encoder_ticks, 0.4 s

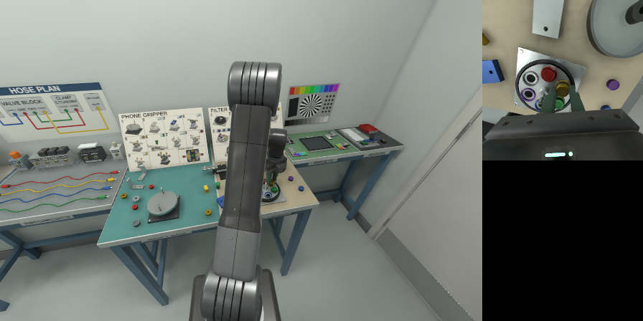R joints 16 40 87 0 53 -45, 520 -199 53, 0 0 -100, 48 -88 0, 24. Torso joints 446. Base. Camera -82 -8 648, 79 -6 -62, -8 -100 0
2229,2505,3038,2049,2649,1539,24,446,0,0,2048

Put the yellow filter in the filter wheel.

2228,2517,3043,2049,2631,1540,0,446,0,0,2048
